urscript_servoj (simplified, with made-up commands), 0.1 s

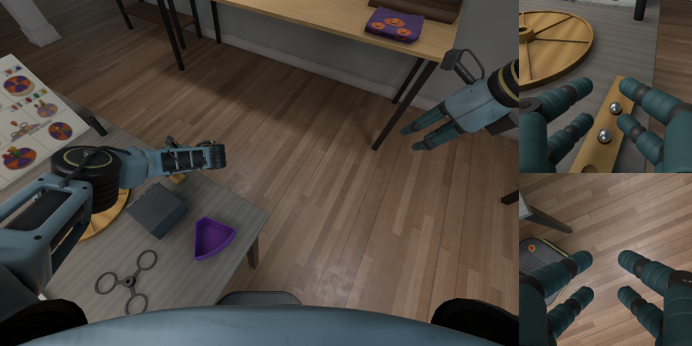R joints 44 87 -26 124 98 -86 91, 422 -316 339, 28 20 -94, 58 -81 0, 21, tips 19 -18 131, 19 18 131, -19 19 131, -19 -19 131. L joints 67 17 -112 58 32 -99 -135, 556 322 72, 25 88 -40, 96 -27 -1, 21, tips 19 19 131, 19 -18 131, -19 -19 131, -19 19 131. Torso joints 741. Base. Head 0 57. Camera 124 -2 658, 54 0 -84, 0 -100 0
right: servoj([0.7681, 1.5160, -0.4492, 2.1582, 1.7086, -1.5077, 1.5894])
right: rq_move(208)
right: set_thumb([0.019, -0.018, 0.131])
right: set_index([0.019, 0.018, 0.131])
right: set_middle([-0.019, 0.019, 0.131])
right: set_ring([-0.019, -0.019, 0.131])
left: servoj([1.1615, 0.2916, -1.9586, 1.0078, 0.5650, -1.7255, -2.3481])
left: rq_move(207)
left: set_thumb([0.019, 0.019, 0.131])
left: set_index([0.019, -0.018, 0.131])
left: set_middle([-0.019, -0.019, 0.131])
left: set_ring([-0.019, 0.019, 0.131])
set_torso([0.741])
set_base([0.000, 0.000, 0.0000])
set_head([-0.0014, 0.9939])

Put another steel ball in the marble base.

right: servoj([0.7676, 1.5153, -0.4496, 2.1567, 1.7088, -1.5072, 1.5882])
right: rq_move(207)
right: set_thumb([0.019, -0.019, 0.131])
right: set_index([0.019, 0.018, 0.132])
left: servoj([1.1491, 0.2818, -1.9622, 0.9878, 0.5578, -1.7083, -2.3427])
left: rq_move(206)
left: set_index([0.019, -0.019, 0.131])
set_base([0.000, 0.000, -0.0004])
set_head([-0.0030, 0.9938])
